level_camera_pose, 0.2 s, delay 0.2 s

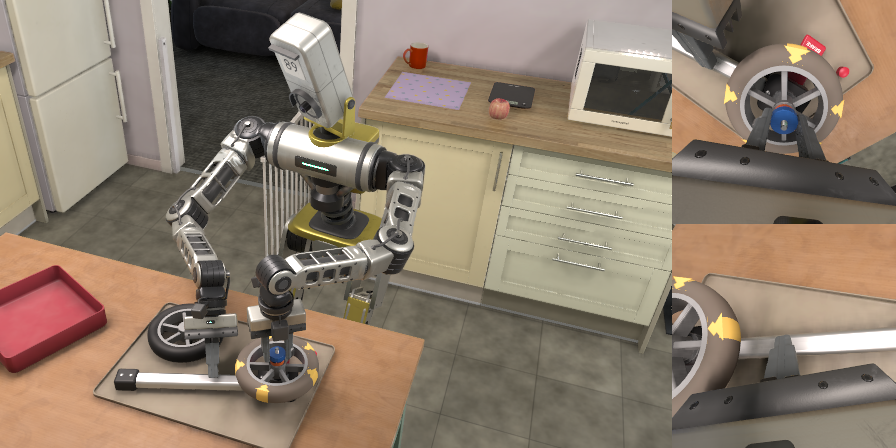R -225 1072 992, 8 76 -64, -99 0 -13, 0. L -87 1005 986, 0 100 0, 96 0 27, 33. Base. Camera 1118, 2 56 83, 100 -4 0
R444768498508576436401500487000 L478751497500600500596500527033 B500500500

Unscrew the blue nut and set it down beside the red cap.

R444771498508578437401500487000 L478752496500600500541500591000
